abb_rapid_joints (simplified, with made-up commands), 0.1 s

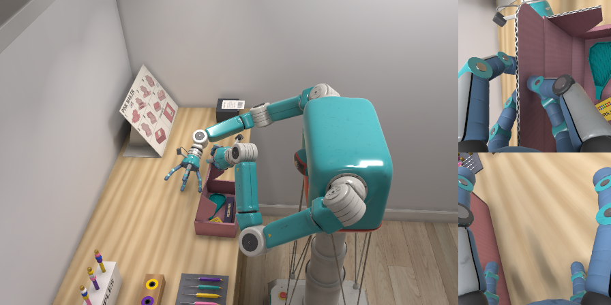R joints 48 34 -46 59 122 -48 80, 601 -122 930, 27 87 -41, 22 -47 -85, 126, tips 0 -73 123, 73 0 123, 0 73 123, -73 0 123. L joints 52 8 -37 115 27 -91 99, 455 -63 1111, 57 -54 -62, -80 -54 -26, 0, tips 0 -2 120, 24 0 122, 0 -15 121, -8 0 123. Torso joints 514. Base. Camera 268 1186 2196, 8 -76 -64, -100 -6 -5
T_ROB_R: MoveAbsJ [47.9,33.9,-45.7,58.7,122.1,-48.3,80.0], v10, fine, tool0;
T_ROB_R: g_MoveTo 126.1;
T_ROB_R: Set_thumb [0.0,-73.2,123.0];
T_ROB_R: Set_index [72.6,0.0,123.1];
T_ROB_R: Set_middle [0.0,72.8,122.9];
T_ROB_R: Set_ring [-72.8,0.0,123.0];
T_ROB_L: MoveAbsJ [52.0,8.3,-37.4,114.7,27.0,-90.7,99.5], v10, fine, tool0;
T_ROB_L: g_MoveTo 0.4;
T_ROB_L: Set_thumb [0.0,-1.6,119.7];
T_ROB_L: Set_index [24.0,0.0,121.5];
T_ROB_L: Set_middle [0.0,-15.5,121.3];
T_ROB_L: Set_ring [-8.3,0.0,123.0];
Set_torso [514.0];
Set_base [0.0,0.0,0.0];

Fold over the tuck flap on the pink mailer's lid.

T_ROB_R: Set_thumb [0.0,-72.6,122.7];
T_ROB_R: Set_index [73.0,0.0,122.8];
T_ROB_R: Set_ring [-73.0,0.0,122.8];
T_ROB_L: MoveAbsJ [49.6,9.0,-40.5,118.0,22.4,-89.1,100.0], v150, fine, tool0;
T_ROB_L: g_MoveTo 0.0;
T_ROB_L: Set_thumb [0.0,-9.6,114.2];
T_ROB_L: Set_index [9.4,0.0,115.3];
T_ROB_L: Set_middle [0.0,-0.6,112.9];
T_ROB_L: Set_ring [11.6,0.0,110.1];
Set_base [0.2,0.0,0.0];
